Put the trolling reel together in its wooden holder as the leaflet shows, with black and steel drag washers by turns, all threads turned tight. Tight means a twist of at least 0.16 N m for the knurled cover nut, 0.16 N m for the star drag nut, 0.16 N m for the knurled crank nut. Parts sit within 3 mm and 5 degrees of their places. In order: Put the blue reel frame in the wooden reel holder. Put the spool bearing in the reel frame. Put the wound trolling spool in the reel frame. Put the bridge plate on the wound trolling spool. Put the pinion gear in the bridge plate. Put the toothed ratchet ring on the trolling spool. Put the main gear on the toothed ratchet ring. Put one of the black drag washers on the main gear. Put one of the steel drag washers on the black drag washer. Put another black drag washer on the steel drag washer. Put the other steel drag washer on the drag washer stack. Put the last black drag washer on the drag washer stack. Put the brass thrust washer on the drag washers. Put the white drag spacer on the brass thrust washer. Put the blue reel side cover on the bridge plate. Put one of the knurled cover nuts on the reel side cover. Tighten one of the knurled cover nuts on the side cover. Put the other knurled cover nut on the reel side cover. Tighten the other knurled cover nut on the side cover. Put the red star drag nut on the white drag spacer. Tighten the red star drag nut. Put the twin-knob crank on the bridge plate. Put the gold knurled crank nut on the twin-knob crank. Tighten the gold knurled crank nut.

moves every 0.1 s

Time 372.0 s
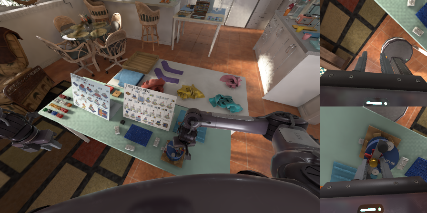C553 R531673303500600500401500486030e601585291 L377635291500600500598500520031e369551220

R501499499500455500500
R501499499500446500500e499492507
R501500499500445500500
R501500500500444500500
R501500499500444500500
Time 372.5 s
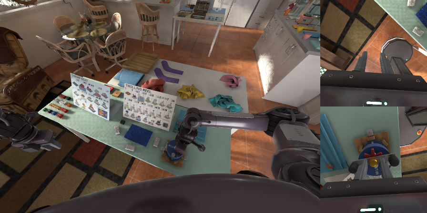C553 R531672304500600500460500408030e601581294 L377635291500600500598500520031e369551220

R502499499501444500500e498491506
R502499499501444500500
R501500499500445500500
R501500499500445500500
R501499500501444500500
